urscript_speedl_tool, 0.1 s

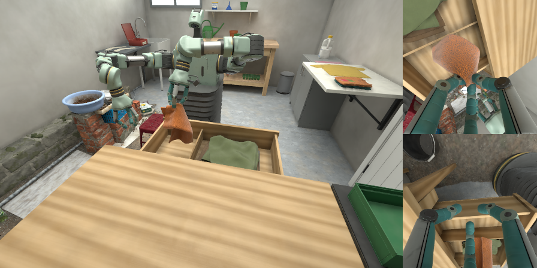R -347 473 775, 17 98 -4, 75 -10 66, 36, tips 0 -26 147, 22 13 147, -23 13 146. L -114 354 739, -22 91 -34, -8 -36 -93, 5, tips 0 12 145, 6 -6 146, -11 -2 147. Base. Camera 1358, 0 57 82, 100 -1 0

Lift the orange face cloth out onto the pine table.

speedl(in_tool([0.000, 0.000, 0.000, 0.00, 0.00, 0.00]), a=5) # right
rq_move(190) # right
set_thumb([0.000, 0.000, 0.000]) # right
set_index([0.000, 0.000, 0.000]) # right
set_middle([0.000, 0.000, 0.000]) # right
speedl(in_tool([-0.002, 0.025, -0.049, -0.08, -0.08, 0.16]), a=5) # left
rq_move(186) # left
set_thumb([0.000, 0.000, 0.000]) # left
set_index([0.000, 0.000, 0.000]) # left
set_middle([0.000, 0.000, 0.000]) # left
set_base([0.000, 0.000, 0.00])
